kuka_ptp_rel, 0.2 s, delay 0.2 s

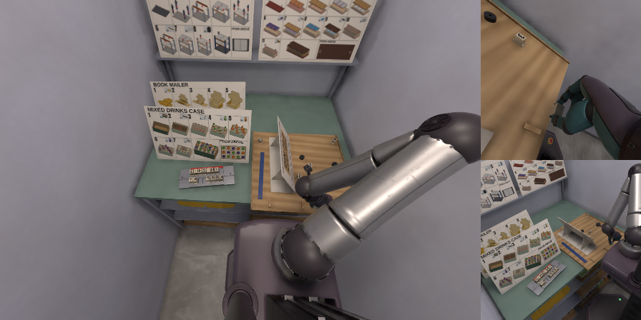R joints 52 54 34 140 68 -65 -4, 276 -174 74, 0 1 -100, -6 -100 -1, 10, tips 15 29 124, 16 62 125, 6 45 63, -10 42 57, -22 41 51. Torso joints 820. Base. Head 3 57. Camera 11 156 842, 54 3 -84, 5 -100 0

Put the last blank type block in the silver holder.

PTP_REL {A1 -2.44, A2 -0.03, A3 3.61, A4 0.20, A5 6.35, A6 -2.38, A7 2.17}
GRIP(0.0)
